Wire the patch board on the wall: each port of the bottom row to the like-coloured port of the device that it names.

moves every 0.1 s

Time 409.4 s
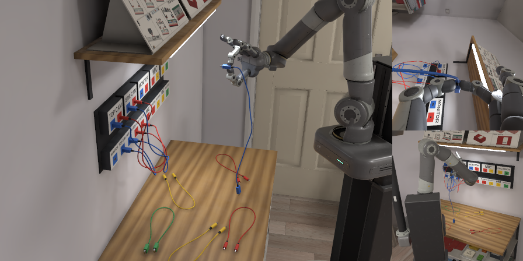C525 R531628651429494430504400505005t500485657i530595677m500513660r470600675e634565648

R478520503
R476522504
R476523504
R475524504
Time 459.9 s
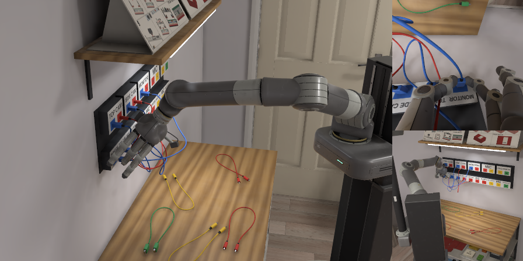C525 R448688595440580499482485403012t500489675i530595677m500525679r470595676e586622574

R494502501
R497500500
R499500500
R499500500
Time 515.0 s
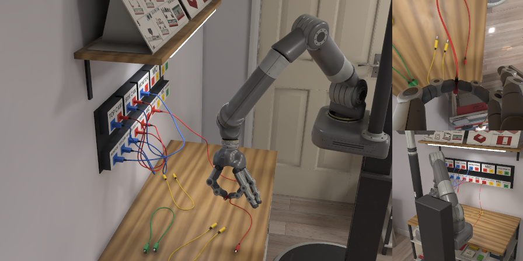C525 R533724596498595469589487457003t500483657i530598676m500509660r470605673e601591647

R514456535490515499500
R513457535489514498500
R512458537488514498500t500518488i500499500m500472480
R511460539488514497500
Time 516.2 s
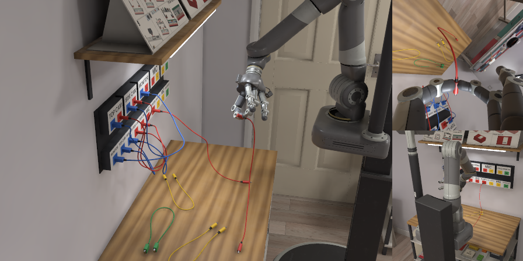C525 R547672649475567431545445430003t500483657i530595677m500509660r470605672e643565689

R508465545486510494500
R507466544486510494500
R507468543486509493500
R503474539486508493500
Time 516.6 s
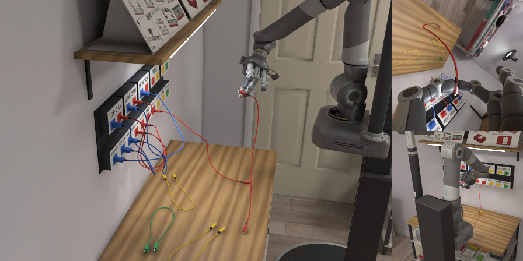C525 R551658665469556423531429436003t500483657i530595677m500509660r470605672e650565692

R497483532487507494500
R489497521488506494500
R481511510489505495500
R473524501490504495500
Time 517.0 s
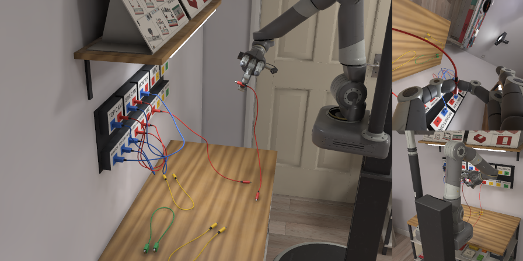C525 R548652677464543417518416449003t500483657i530595677m500509660r470605672e640566693

R468532495491504496500
R467535492492504496500e441517499
R468535491492504496500
R467535490492504496500
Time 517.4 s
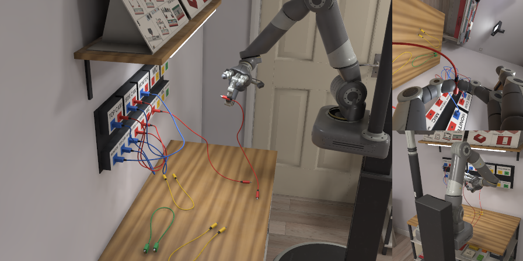C525 R533667674462533414508408461003t500483657i530595677m500509660r470605672e614573693

R467535491492504496500
R467533492492503497500
R466531493492503497500
R463527495494503497500
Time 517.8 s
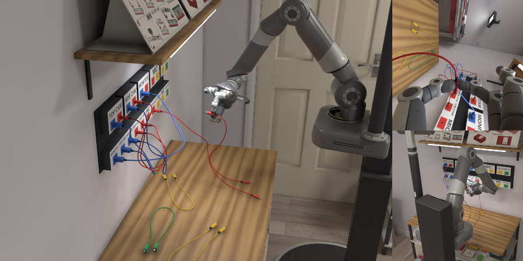C525 R518682670460524412501404473003t500483657i530595677m500509660r470605672e593586697

R461521498495502498500
R459513502497502499500e474526505
R456508506498502499500e478524503
R454503508e481523504
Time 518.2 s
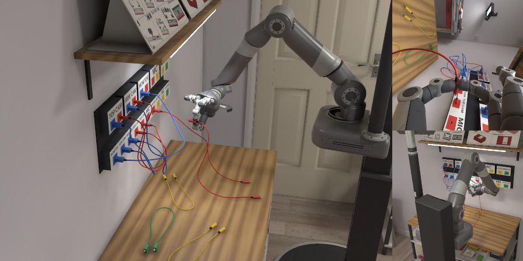C525 R500689671459520411498402479003t500483657i530595677m500509660r470605672e581598699

R454500509
R458499509
R463499508t500519487m500472481
R471499506
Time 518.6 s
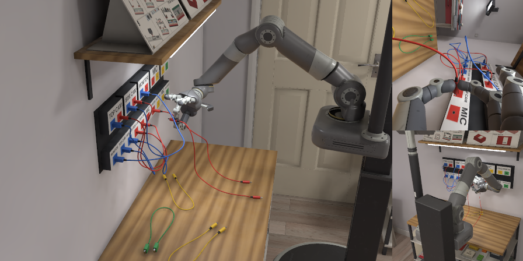C525 R481689675459520411498402479003t500483657i530595677m500509660r470605672e574608703

R479499504t500519489m500469477
R488499502
R494498502
R498499501t500520488m500469476
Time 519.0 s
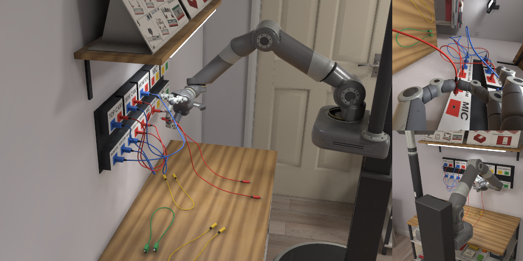C525 R475689676458520411498402479002t500483657i530595677m500509661r470605672e572611704

hold
hold
hold
hold
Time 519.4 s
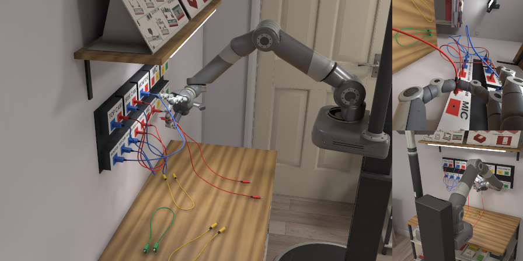C525 R475689676458520412498402479002t500484657i530595677m500509661r470605672e572611704

hold
Rm500468475r500505497
Rr500507495
Rr500504497
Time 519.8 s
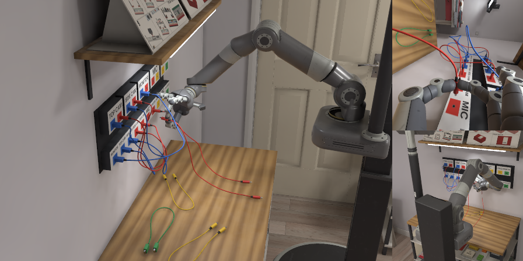C525 R475689676458520412498402479002t500484658i530595677m500509661r470608670e572611704

Rr500499500
Rr500494503
Rr500492504
Rr500492504
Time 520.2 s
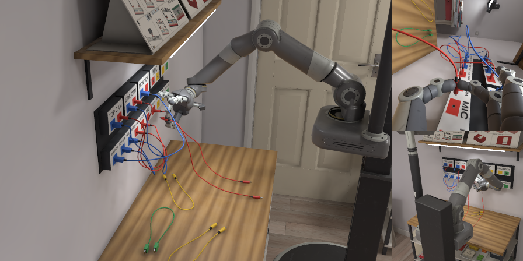C525 R475689676458520412498402479002t500484658i530595677m500509661r470604672e572611704

Rr500492504
hold
hold
Rr500495501
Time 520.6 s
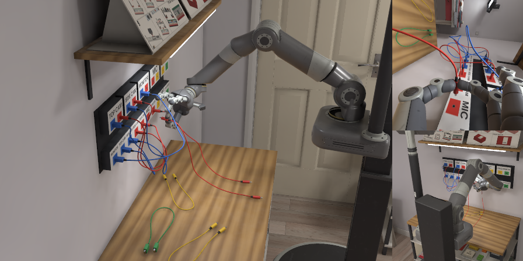C525 R475689676458520412498402479002t500484658i530595677m500509661r470596676e572611704

hold
Rr500495501
Rr500493502
Rr500493502
Rr500493501
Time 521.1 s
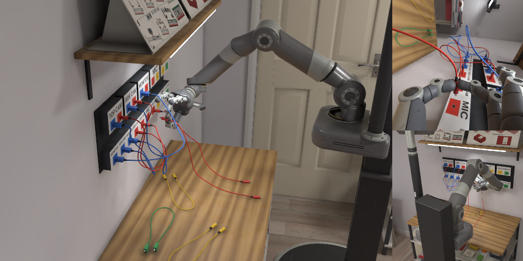C525 R475689676458520412498402479002t500484658i530595677m500509661r470587678e572611704

Rr500494501
hold
hold
Rr500491501
Rr500490502
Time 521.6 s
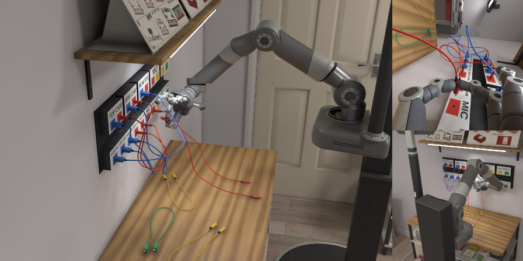C525 R475689676458520412498402479002t500484658i530595677m500509661r470579679e572611704

Rr500490501
Rr500491500
Rr500493500
Rr500493500
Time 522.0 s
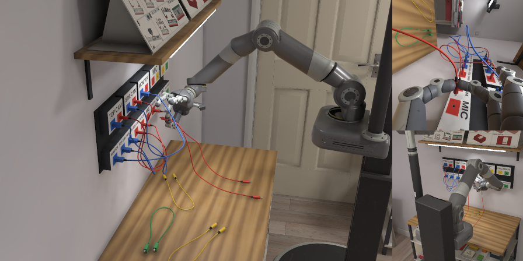C525 R475689676458520412498402479002t500484658i530595677m500509661r470568680e572611704

Rr500493499
hold
hold
R498500501
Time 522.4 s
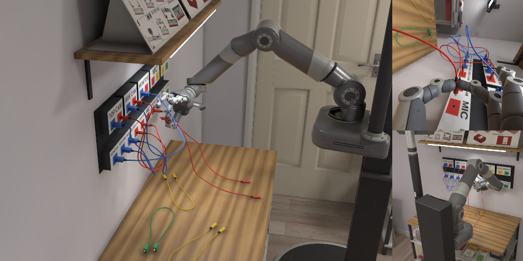C525 R475689676458520412498402479002t500484658i530595677m500509661r470561679e572611704

R494500501500499499500
R488501503
R484501504499500499500
R483500504499500499500
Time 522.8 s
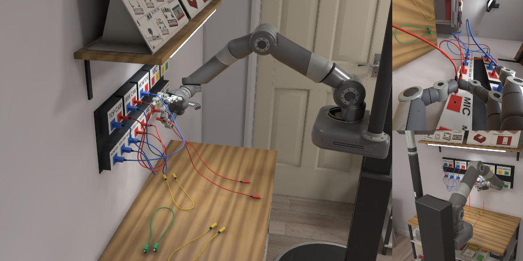C525 R469689678459520411496402480000t500488656i530595677m500509663r470561679e570615705

R484500503
R488500502500500499500
R491500501
R492499502
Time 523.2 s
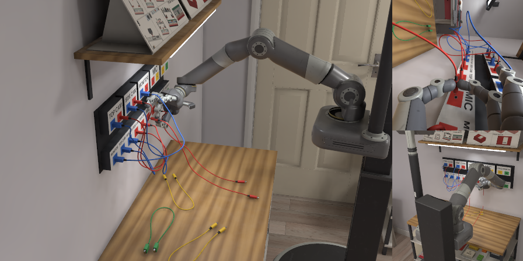C525 R464689679459520411495402480001t500484659i530595677m500509662r470561679e568620707

R492499502
R494499503
R496499505
R496498507
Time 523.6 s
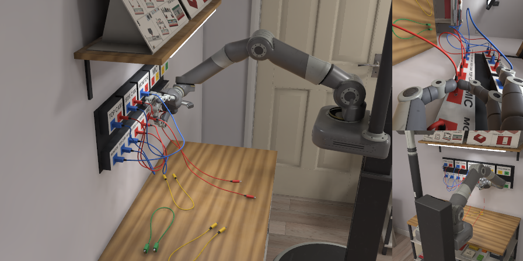C525 R463689679459520411495402480000t500486658i530595677m500509663r470561679e567622708

R498499507
R498499507
R498499506
hold
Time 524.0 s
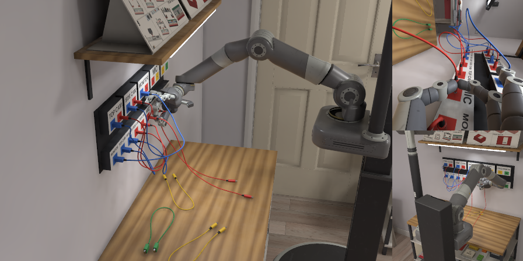C525 R463688681459520411496402480000t500487657i530595677m500509663r470561679e567622708

hold
hold
hold
R497501503
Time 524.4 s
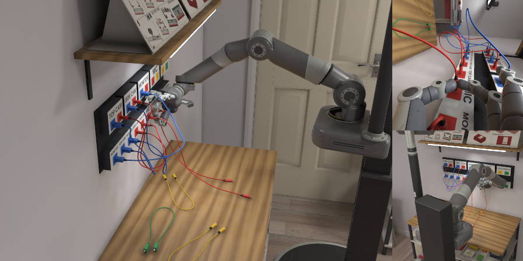C525 R463688681459520411496402480000t500486658i530595677m500509663r470561679e567622709

R496501503
R494501503
R493501503
R493501503
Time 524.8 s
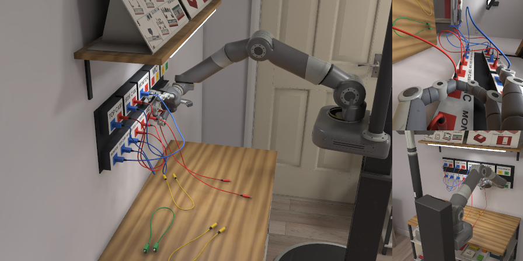C525 R462688682459520411496402480000t500487657i530595677m500503658r470561679e567623709

R493502502
Rr500497499
hold
hold
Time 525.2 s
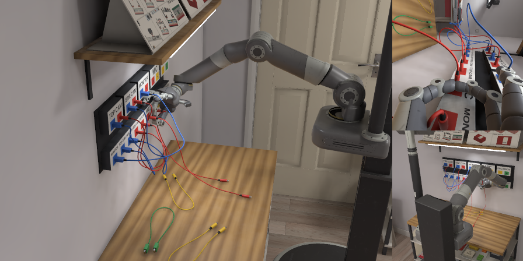C525 R460689682459521411495402480000t500485657i530595677m500502656r470559678e566624709

hold
hold
hold
hold
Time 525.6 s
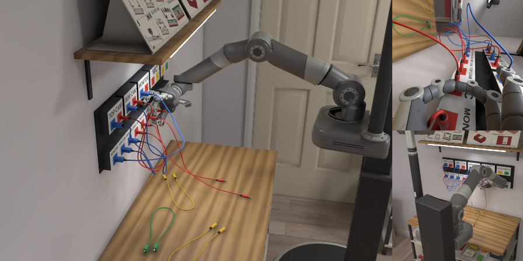C525 R460689682459521411495402480000t500485657i530595677m500502657r470558678e566624709

hold
hold
hold
hold
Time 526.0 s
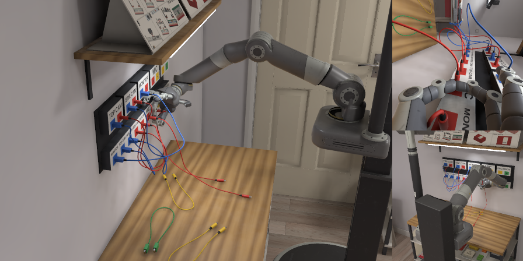C525 R461689682459520411495402480000t500487657i530595677m500503657r470558678e567624709

hold
hold
Rt500504500i500530481m500506503r500558486
Rt500494501m500515503r500563482
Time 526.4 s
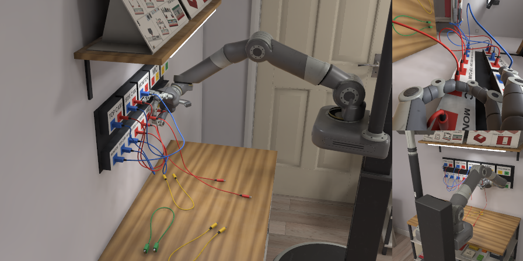C525 R461689682459521411495402480000t500486658i530608670m500504658r470585678e566624709

Rt500493501r500550484
Rt500492500i500510492r500526485
Rt500493501m500508503r500523485
Rm500505502r500528480
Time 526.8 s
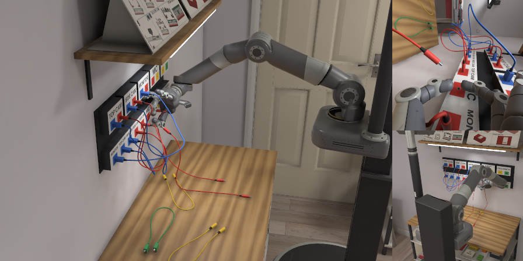C525 R461690682459522411494402479016t500478658i530625657m500518660r470598675e566624709

Rm500501501r500531478
Rm500499500r500533475
Rr500535472
Rt500501500r500536469
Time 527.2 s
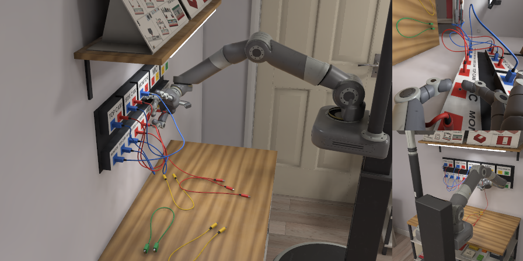C525 R461691682460523411493403478018t500477659i530625657m500518660r470602674e566624709

R499491500t500502500r500538466
R499490499t500503500r500540463
R498490498r500541461
R498490496t500502500r500542459e498501497
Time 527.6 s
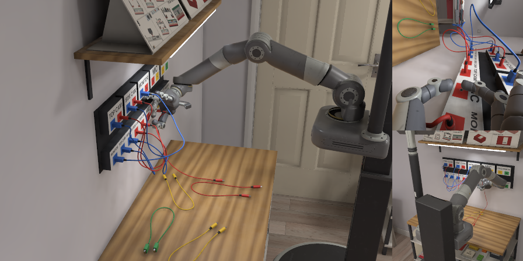C525 R461692682460523411493403478015t500479658i530625657m500517660r470605672e566624708

Rt500502500r500542459
R498488497
Rr500542457
Rt500501499r500542456
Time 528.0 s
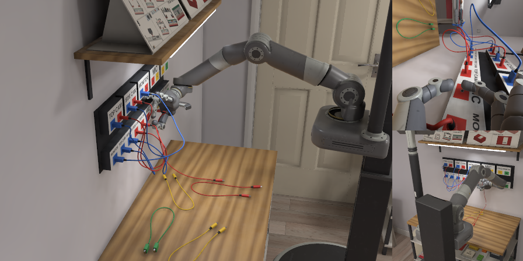C525 R461692681460522411492403479014t500480659i530625657m500517660r470607670e566625707

Rr500543455
hold
hold
hold
